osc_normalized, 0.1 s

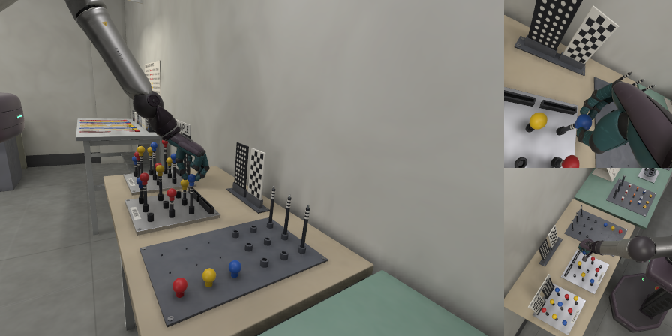R 512 196 957, 0 0 -100, 98 -19 0, 20, tips 15 30 124, 24 64 125, 7 65 125, -10 43 56, -22 42 51. Base. Camera 369 -553 1208, 40 87 -27, 91 -40 8

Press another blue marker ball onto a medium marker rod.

[0.000, 0.000, 0.000, 0.000, 0.000, 0.000, 0.89, 0.000, 0.000, 0.000, 0.000, 0.000, 0.000, 0.000, 0.000, 0.000, 0.000, 0.000, 0.000, 0.000, 0.000, 0.000, 0.000, 0.000, 0.000]
